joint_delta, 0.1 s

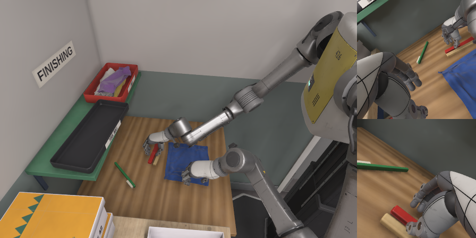R joints 31 0 -50 48 -13 -31 60, 681 40 40, 13 11 -99, 96 23 16, 28, tips 15 29 134, 25 72 136, 6 73 135, -11 73 131. L joints -7 31 -47 125 -20 -74 69, 418 184 163, 8 -8 -99, -98 -19 -7, 39, tips 14 -23 135, 25 -78 136, 7 -78 135, -12 -79 131. Torso joints 938. Base. Camera 363 647 885, 22 -71 -66, -94 -33 4

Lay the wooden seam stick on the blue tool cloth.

R491496512480438543532501t500500500i500500500m500500500r499499500 Lt500500500m500500500r500500500 B500500500
